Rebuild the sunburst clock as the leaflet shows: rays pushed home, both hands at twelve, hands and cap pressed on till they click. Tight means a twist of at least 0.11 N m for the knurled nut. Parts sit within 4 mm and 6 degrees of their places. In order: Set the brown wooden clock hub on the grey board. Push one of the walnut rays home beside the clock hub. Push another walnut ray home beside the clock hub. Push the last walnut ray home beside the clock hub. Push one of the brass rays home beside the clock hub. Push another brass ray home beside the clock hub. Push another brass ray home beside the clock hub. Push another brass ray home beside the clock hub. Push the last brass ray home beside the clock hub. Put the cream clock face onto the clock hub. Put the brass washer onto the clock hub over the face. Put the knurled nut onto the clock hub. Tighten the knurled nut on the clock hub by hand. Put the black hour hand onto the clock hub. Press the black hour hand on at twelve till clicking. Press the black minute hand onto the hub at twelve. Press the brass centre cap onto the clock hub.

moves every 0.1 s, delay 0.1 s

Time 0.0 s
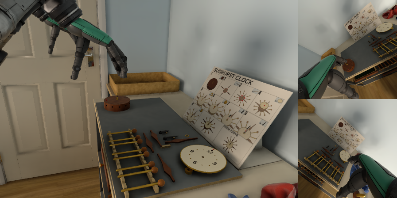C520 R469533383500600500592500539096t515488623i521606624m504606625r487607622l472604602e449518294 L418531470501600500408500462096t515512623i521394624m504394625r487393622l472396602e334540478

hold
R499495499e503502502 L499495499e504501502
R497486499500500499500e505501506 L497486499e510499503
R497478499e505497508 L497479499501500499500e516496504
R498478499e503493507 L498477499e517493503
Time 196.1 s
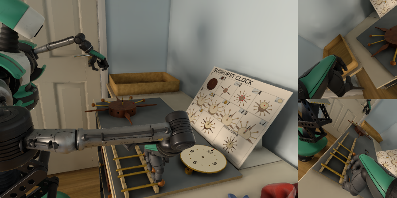C520 R507601369500600500471499596008t517531607i518564608m507543574r490540566l478539560e436553337 L430574568501600500405501470007t517469607i518437608m507456574r490460566l479461560e325551564

R500501499
L499500500
hold
hold
hold
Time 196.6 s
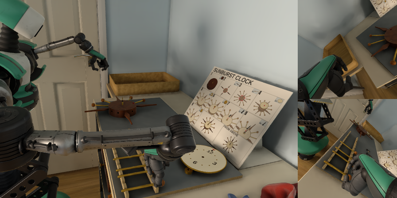C520 R507602368500600500470500596008t517531607i518564608m507543574r490540566l478539560e436554337 L430574568500600500405500470007t517469607i518437608m507456574r490460566l479461560e325551564

R495504500
R491508500
R491512499
R495513500
R499513500
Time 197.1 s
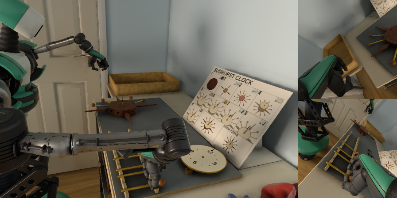C520 R505605368500600500470501596008t517531607i518564608m507543574r490540566l478539560e434554335 L430574568500600500405500470007t517469607i518437608m507456574r490460566l479461560e325551564

R500512500
R500508500
hold
R500499500500499500500
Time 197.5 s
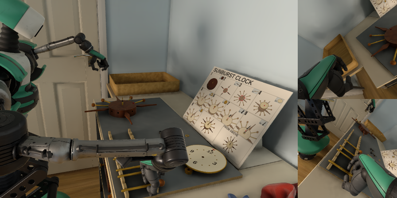C520 R504610368500600500470500596008t517531607i518564608m507543574r490540566l478539560e434555335 L430574568500600500405500470007t517469607i518437608m507456574r490460566l479461560e325551564

hold
hold
Rt500503500i500498500
Rt500505500i500495500
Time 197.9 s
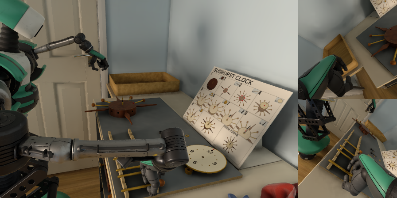C520 R504610368500600500470500595008t517531607i518564608m507543574r490540566l478539560e434555335 L430574568500600500405500470007t517469607i518437608m507456574r490460566l479461560e325551564

hold
Ri500495500
Ri500495500
Rt500501500i500495500
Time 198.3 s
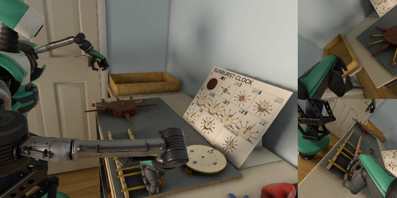C520 R504610368500600500470500595000t517535607i518558608m507543574r490540566l478539560e434555335 L430574568500600500405500470007t517469607i518437608m507456574r490460566l479461560e325551564

Rt500502500i500495500
Rt500503500i500495500
Rt500499499i500499499
Rt501501498i501497498m500500498r500500498l501500499
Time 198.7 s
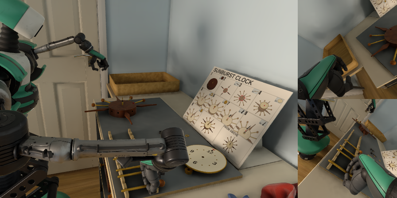C520 R504610368500600500470500595000t517537607i519554609m507543574r490540566l478539560e434555335 L430574568500600500405500470007t517469607i518437608m507456574r490460566l479461560e325551564

Rt501503497i501496497m500500497r500500497l501500497
R500496500
R500491500t500504499m500500497r500500497
R500485500i501496498m500500497r500500497l501500497
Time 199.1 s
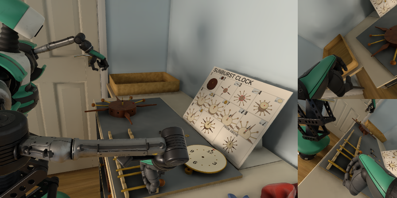C520 R504609368500600500470500595000t518537605i519554608m507543572r490540564l479539557e434555335 L430574568500600500405500470007t517469607i518437608m507456574r490460566l479461560e325551564

R500482500m500500497
R500481500i501495498m500500497r500500497
R500483500m500500497r500500497l500500498
R500489500
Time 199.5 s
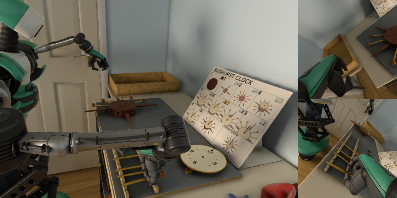C520 R504601368500600500470500595000t518537606i520553608m507543567r491540560l479539554e434553335 L430574568500600500405500470007t517469607i518437608m507456574r490460566l479461560e325551564

Rt500504498i500495497m500500497r500501497l500501498
hold
hold
Rm500501498r499501499l500501499
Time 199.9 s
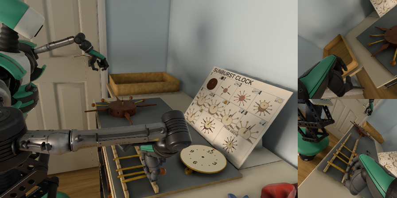C520 R504600368500600500470500595000t517537606i519553608m507543565r491541557l479540552e434553335 L430574568500600500405500470007t517469607i518437608m507456574r490460566l479461560e325551564

hold
hold
R500500509500502500500m500501499r500501499l500501499 L508500496499502500500
R500500520500503500500 L517501492498505500500
R502500536500504500500 L530503487497509500500
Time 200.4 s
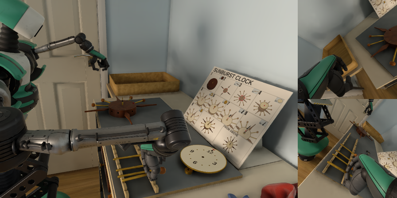C520 R504600370500600500471500596000t517537606i519553608m507545563r490542556l478541551e434553335 L432574567500600499404500472007t517469607i518437608m507456574r490460566l479461560e326550565

R503500549500505501500 L540503482496512499500
R503500559500507501500e511500510 L548504478494515499500
R502500563500508500500 L552504476494516499500
R502499564500508500500 L554504475494516498500
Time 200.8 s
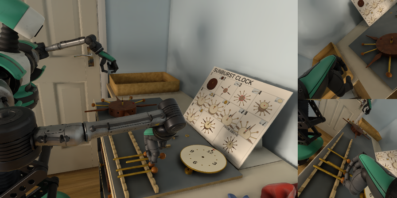C520 R506600394499600499480501598000t517537606i519553608m507545562r490542556l478542551e439554339 L451576558499600491400498492007t517469607i518437608m507456574r490460566l479461560e345546571

R502500565500507500500 L555503474494516498500
R503500565501508500500 L555504474494517499500
R503500565501508499500 L555504474494517500500e560492495
R502500565500508499500 L556504474493516500500
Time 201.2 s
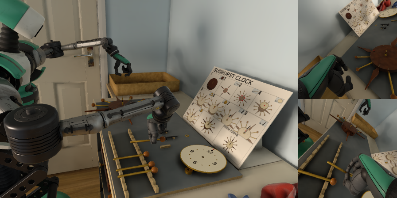C520 R508600420498600499491500600000t517537606i519553608m507545562r490542556l478542551e447556348 L473578546496598483401499516007t517469607i518437608m507456574r490460566l479461560e368543570

R502499565500507500500 L554504475494516500500
R502500564500508500500e520500535 L549512477494515501500
R503500564501508500500e519497538 L541518481495513500500
R503499564500508499500 L526528488497508500500
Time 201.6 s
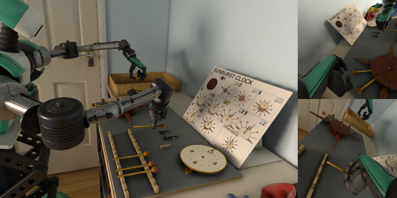C520 R509601447497600499502501600000t517537606i519553608m507545562r490542556l478542551e456556363 L492582536490597476407499536007t517469607i518437608m507456574r490460566l479461560e392544562

R502499565500508499500 L511533494
R502499565500508499500 L502530499
R502499565501508500500 L500521501
R503499564501508500500e506494554 L500510501
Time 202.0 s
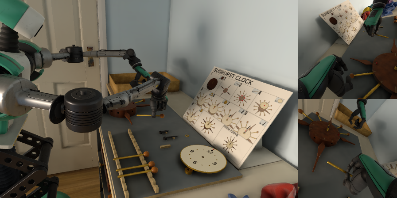C520 R510600470496600499511501599000t517537606i519553608m507545562r490542556l478542551e460556377 L495593535489596476408500539007t517469607i518437608m507456574r490460566l479461560e395549560

R503501561500507499500
R503506552500506499500 L499500500
R501512539500505499500
R501517522
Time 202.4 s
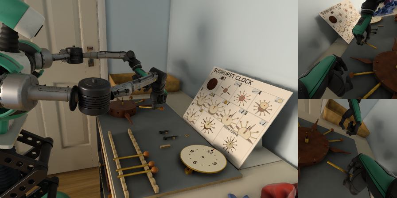C520 R511602493495600500520501598000t517537606i519553608m507545562r490542556l478542551e462555400 L495595535490596476408500539007t517469607i518437608m507456574r490460566l479461560e395550560

R502517508
R502511500501501499500
hold
hold
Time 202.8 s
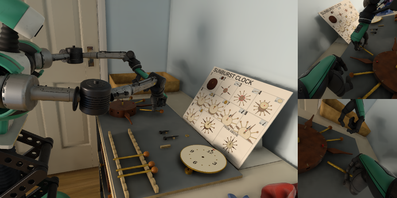C520 R512608497496600500522500597000t517537606i519553608m507545562r490542556l478542551e461558406 L495595535490596476408500539007t517469607i518437608m507456574r490460566l479461560e395550560

Rt501504499i501495496r500501500
R500500500
hold
hold
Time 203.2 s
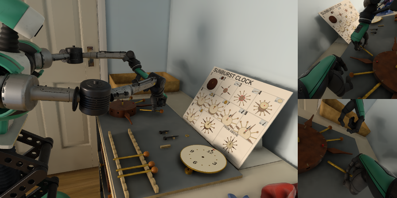C520 R512608497496600500522500597000t518537606i519553608m507545562r490543556l478542551e461558406 L495595535490596476408500539007t517469607i518437608m507456574r490460566l479461560e395550560

hold
R495499500500500502500
R491498499500499503500
R490499499
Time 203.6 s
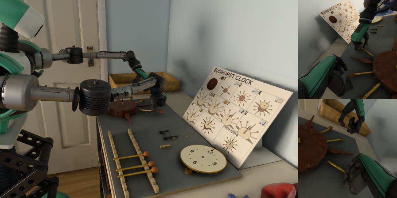C520 R511608497495600501522501598000t518537606i519553608m507545562r490543556l478542551e461558405 L495595535490596476408500539007t517469607i518437608m507456574r490460566l479461560e395550560

R492499500500500501500
hold
hold
hold
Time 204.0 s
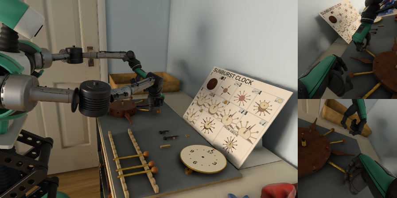C520 R508607497493600500522501598000t518537606i519553608m507545562r490543556l478542551e461558404 L495595535490596476408500539007t517469607i518437608m507456574r490460566l479461560e395550560

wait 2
R501499500501498502500
R503499499501497503500
R503500499501497503500
R501500499501497503500
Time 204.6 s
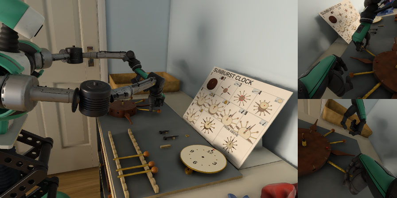C520 R509607497491600501519501598000t518537606i519553608m507545562r490543556l478542551e461558405 L495595535490596476408500539007t517469607i518437608m507456574r490460566l479461560e395550560

R498500501
R496499501
hold
hold
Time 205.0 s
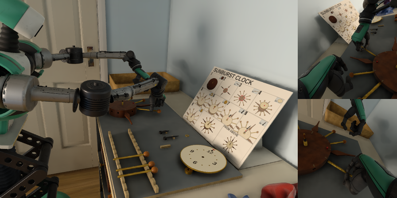C520 R508607497488599502517500599000t518537606i519553608m507545562r490543556l478542551e461559406 L495595535490596476408500539007t517469607i518437608m507456574r490460566l479461560e395550560

hold
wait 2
R499500500499499500500
R499500500499499499500
R497499500
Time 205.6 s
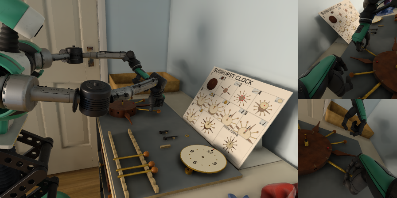C520 R508607497488599501516501599000t518537606i519553608m507545562r490543556l478542551e460559406 L495595535490596476408500539007t517469607i518437608m507456574r490460566l479461560e395550560

R495499500
R493499501
R490500502e502497494
R488500502
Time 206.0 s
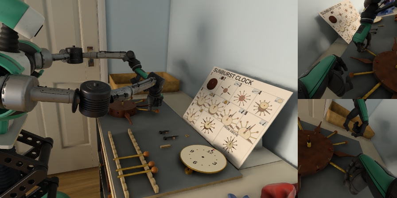C520 R506607497489599501516501599000t518537606i519553608m507545562r490543556l478542551e461559405 L495595535490596476408500539007t517469607i518437608m507456574r490460566l479461560e395550560

R488499501
R490499501
R493499501
R496500501
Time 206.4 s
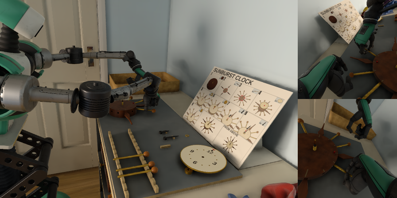C520 R502607498489599501516501599000t518537606i519553608m507545562r490543556l478542551e461558402 L495595535490596476408500539007t517469607i518437608m507456574r490460566l479461560e395550560

hold
hold
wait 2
Rt500502499i501497498
Rt501500500i500499500
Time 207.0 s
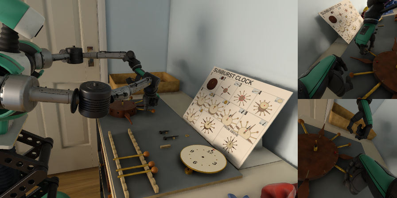C520 R501607498489599501516501599000t518537606i519553608m507545562r490543556l478542551e461558402 L495595535490596476408500539007t517469607i518437608m507456574r490460566l479461560e395550560

Rt500499500i500501500
R499499500t500498500i499502500
Rt500497500i500503500
Rt500497500i500503500
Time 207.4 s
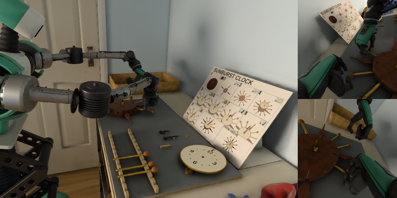C520 R501607498489599501516501599000t518536607i519554608m507545562r490543556l478542551e461558402 L495595535490596476408500539007t517469607i518437608m507456574r490460566l479461560e395550560

Rt500494500i499508500m500499505r500500503l500499501
Rt500497500m500499506r500500504l500498505
Rr500499504l500498504
Rm499500506r500498506l501499506
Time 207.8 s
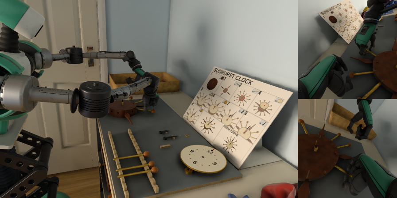C520 R501607498489599501516501599008t518530606i518562608m507544567r490543559l478540553e461558402 L495595535490596476408500539007t517469607i518437608m507456574r490460566l479461560e395550560

R500495500m499500505r500499504
R500487500m500499505l501500504
R500476500m500500502r500500502l500500502
R499467500m500500502
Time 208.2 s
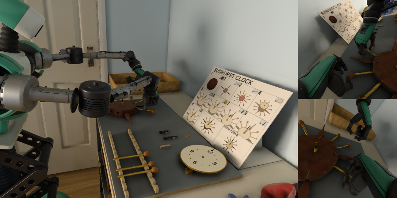C520 R501605498489599501516501599008t518531606i518563608m506544572r490542564l479539558e462557402 L495595535490596476408500539007t517469607i518437608m507456574r490460566l479461560e395550560

R500461495l500500501
R501457485501498500500r500499501e502481485
R502465469503496500500
R502481452505495499500
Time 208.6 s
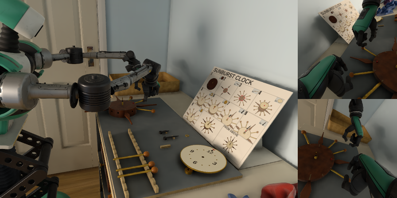C520 R501590496490599501515500599008t518531606i518563608m506543574r490541565l479539559e462551399 L495595535490596476408500539007t517469607i518437608m507456574r490460566l479461560e395550560

R502496440506494499500
R502500436506493499500e493510440
R502500436506493499500e488508444
R502500436505493499500e484508448
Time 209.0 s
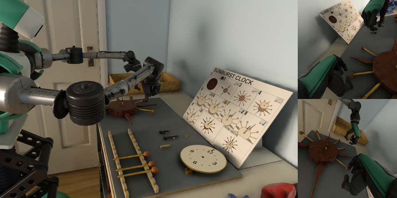C520 R502585471492599509506491599008t518531606i518563608m506544574r490540566l479539560e459554372 L496595535490596476408500539007t517469607i518437608m507456574r490460566l479461560e395550560

R502501436505493499500e482508453
R502502436506492500500e480507456
R502501436506492500500 Le499497500
R503501436506493500500
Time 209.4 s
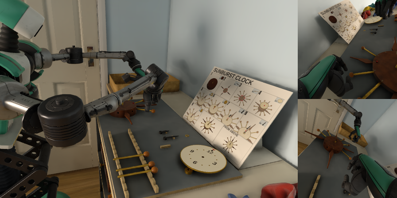C520 R502585449493599516497484599008t518531606i518563608m506543574r490540566l479539560e453556357 L495595535490596476408500539007t517469607i518437608m507456574r490460566l479461560e395550560

R502500436506493500500
R502502436506493500500
R503501436506493500500
R503501436506493501500
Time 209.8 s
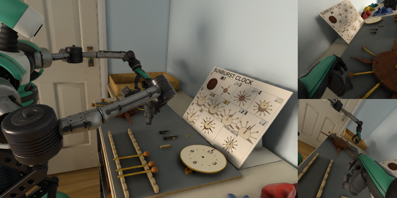C520 R502585424493597524487475596008t518531606i518563608m506543574r490540566l479539560e444557344 L495595535490596476408500539007t517469607i518437608m507456574r490460566l479461560e395549560

R503501436506493501500
R503501436506493501500
R502506440505493500500
R502515448505494500500e499501498
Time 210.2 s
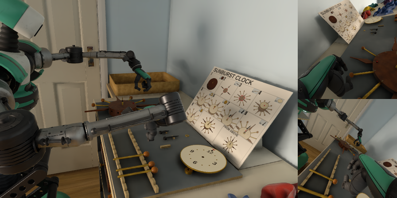C520 R503585398491594532478467592008t518531606i518563608m506544574r490540566l479539560e438557338 L495595535490596476408500539007t517469607i518437608m507456574r490460566l479461560e395549560

R501526462503495500500e502504501
R500536479e502507502
R499537493 L500499500
R500529499
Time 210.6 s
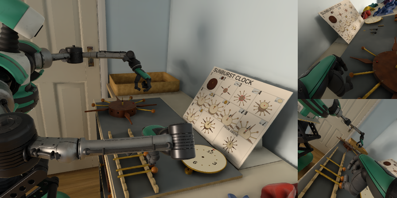C520 R503594382489593536472463588008t518531606i518563608m506544574r490540566l479539560e437558338 L495595535490596476408500539007t517469607i518437608m507456574r490460566l479461560e395549560

R500517500
hold
hold
R499500500500500500500
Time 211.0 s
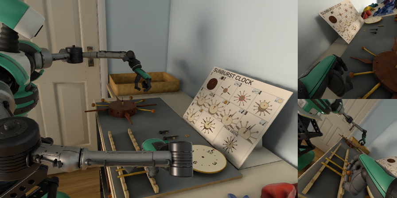C520 R503603382489593535472463589008t518531606i518563608m506544574r490540566l479539560e437560339 L495595535490596476408500539007t517469607i518437608m507456574r490460566l479461560e395549560

hold
hold
hold
R494502499
R489505499
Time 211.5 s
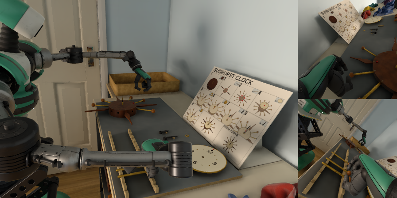C520 R503603382489593535472463589008t518531606i518563608m506544574r490540566l479539560e437560339 L495595535490596476408500539007t517469607i518437608m507456574r490460566l479461560e395549560

R489509499
R494511500
R498513500
R500512500
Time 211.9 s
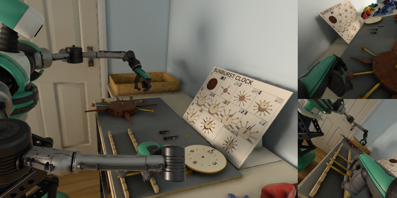C520 R500607382489593535472463589008t518531606i518563608m506544574r490540566l479539560e434561336 L495595535490596476408500539007t517469607i518437608m507456574r490460566l479461560e395549560

R500507500
hold
hold
hold
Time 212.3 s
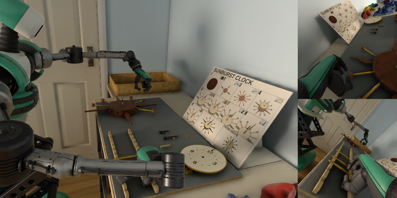C520 R500609382489593535472463589008t518531606i518563608m506544574r490540566l479539560e435561336 L495595535490596476408500539007t517469607i518437608m507456574r490460566l479461560e395549560

Rt500503500i500497500
Rt500505500i501494500
hold
Ri501494500
Ri501494500
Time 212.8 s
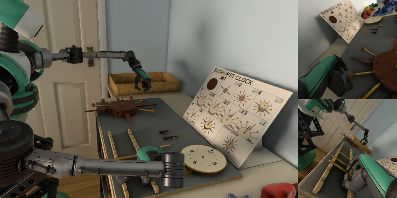C520 R500609382489593535472463589001t518535607i519558608m506544574r490540566l479539560e435561336 L495595535490596476408500539007t517469607i518437608m507456574r490460566l479461560e395549560

R500500500t500501500i501494500
Rt500502500i500499499
Rt500503500
Rt500500499i500497498
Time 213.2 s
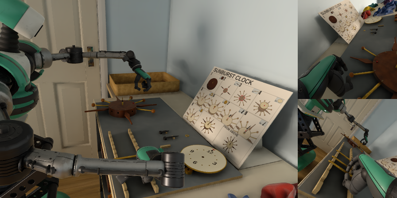C520 R500609382489593535472463589000t518537607i519555608m506544574r490540566l479539560e435561337 L495595535490596476408500539007t517469607i518437608m507456574r490460566l479461560e395549560

Rt500501498i501494498m500500498r500500498l500500498
R500499500t500502497i501493497m500500497r500500497
R500496500m500500497l501500497
R500491499m500500497r500500497
